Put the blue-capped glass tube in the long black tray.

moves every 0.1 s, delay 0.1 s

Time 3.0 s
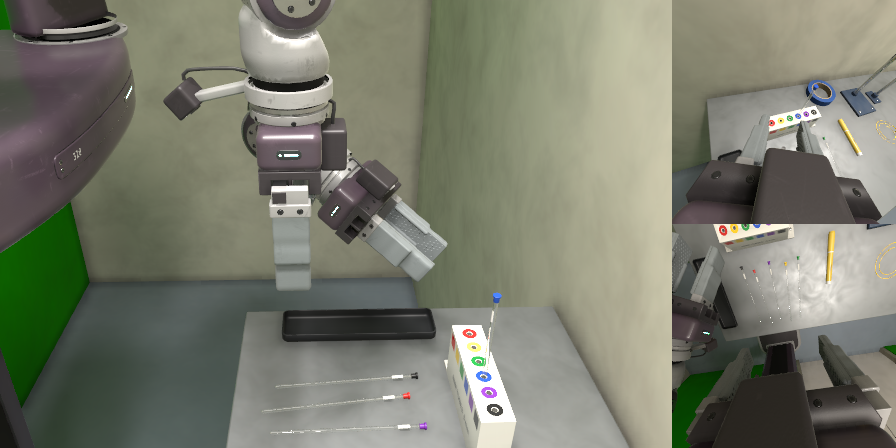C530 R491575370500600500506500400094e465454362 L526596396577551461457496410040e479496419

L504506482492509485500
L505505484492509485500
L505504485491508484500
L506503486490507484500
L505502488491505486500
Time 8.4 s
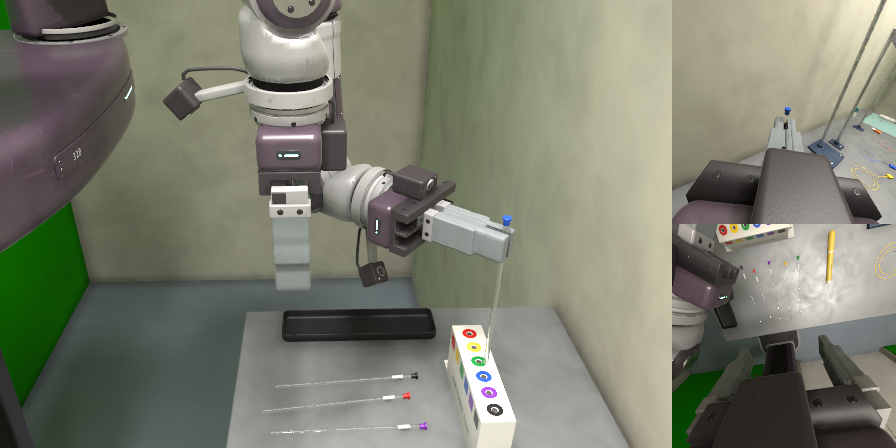C530 R491575370500600500506500400094e465454362 L540578378579500439439500421004e481510417

hold
L498499504502499503500
L497498509505498508500
L496499514507496512500
L495501517508494514500
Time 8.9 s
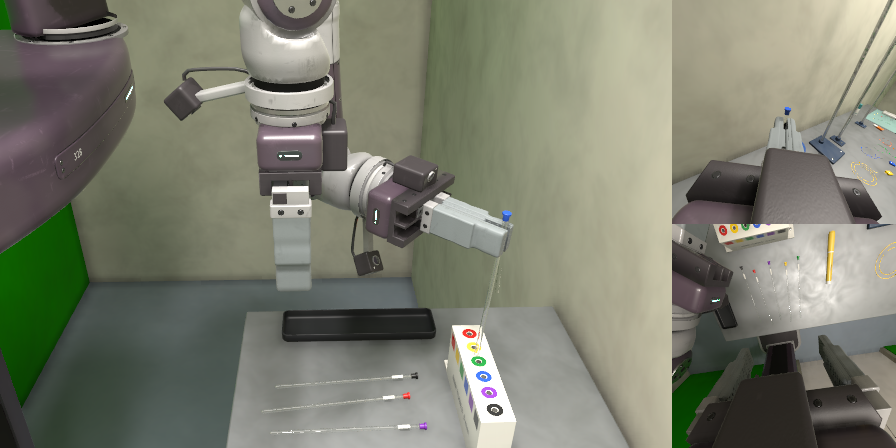C530 R491575370500600500506500400094e465454362 L540577379580506440440499420004e481506418

L494504519508493515500
L494506519507492515500
L494508520507491515500
L493510520507491515500
L493512521506490516500
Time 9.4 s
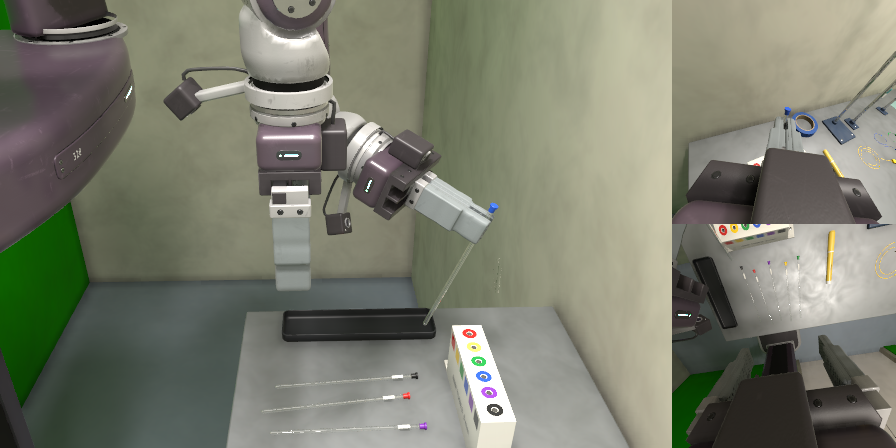C530 R491575370500600500506500400094e465454362 L537581390581537455453495412004e478492420

L493513521506490516500
L492515522506490516500
L492517522505490516500
L492519521505491516500
L491520521505492516500
